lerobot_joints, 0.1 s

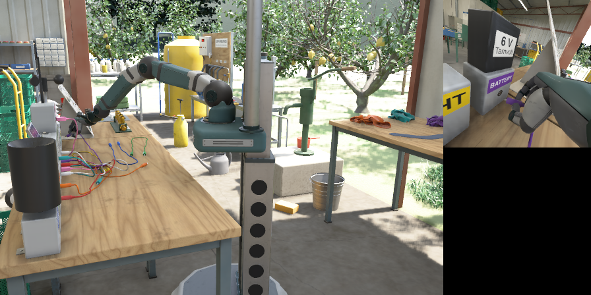R joints 28 68 64 -9 34, 787 -348 34, 52 10 -85, 56 -79 24, 0, tips 17 36 107, 18 58 109, 6 45 63. Torso joints 657. Base. Camera 65 1558 482, -1 -97 -25, -100 1 1
{"j1.pos": 27.8, "j2.pos": 67.7, "j3.pos": 64.0, "j4.pos": -9.5, "j5.pos": 33.7, "grip.pos": 0, "thumb_x.pos": 17.1, "thumb_y.pos": 36.4, "thumb_z.pos": 106.8, "index_x.pos": 18.3, "index_y.pos": 57.6, "index_z.pos": 109.4, "middle_x.pos": 6.1, "middle_y.pos": 44.7, "middle_z.pos": 62.7, "t1.pos": 656.6, "forward.pos": 0.0, "left.pos": 0.0, "turn_left.pos": 0.0}

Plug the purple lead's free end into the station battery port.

{"j1.pos": 27.5, "j2.pos": 68.4, "j3.pos": 63.2, "j4.pos": -9.8, "j5.pos": 33.8, "grip.pos": 0, "thumb_x.pos": 21.1, "thumb_y.pos": 58.4, "thumb_z.pos": 91.8, "index_x.pos": 23.3, "index_y.pos": 34.6, "index_z.pos": 92.4, "middle_x.pos": 6.1, "middle_y.pos": 45.7, "middle_z.pos": 60.7, "t1.pos": 656.7, "forward.pos": 0.0, "left.pos": 0.0, "turn_left.pos": 0.0}
